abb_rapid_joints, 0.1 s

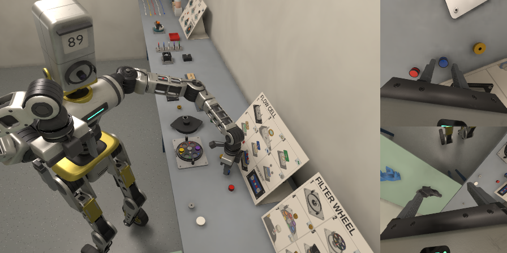R joints 159 47 -119 99 -43 109 -132, 327 -236 1313, 0 0 -100, 0 100 0, 110. L joints 70 44 -81 70 78 -81 31, 527 308 882, 0 0 -100, -9 100 0, 40. Torso joints 463. Base. Camera 769 -427 1833, -38 62 -68, 84 55 3
T_ROB_R: MoveAbsJ [158.9,46.6,-119.0,98.6,-42.6,108.5,-132.1], vmax, fine, tool0;
T_ROB_R: g_MoveTo 110.0;
T_ROB_L: MoveAbsJ [69.9,44.1,-80.7,70.4,78.0,-81.0,31.2], vmax, fine, tool0;
T_ROB_L: g_MoveTo 40.4;
Set_torso [463.0];
Set_base [0.0,0.0,0.0];

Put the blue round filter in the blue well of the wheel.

T_ROB_L: MoveAbsJ [68.7,43.5,-80.9,69.3,77.4,-79.6,30.7], vmax, fine, tool0;
Set_base [0.0,0.1,0.0];
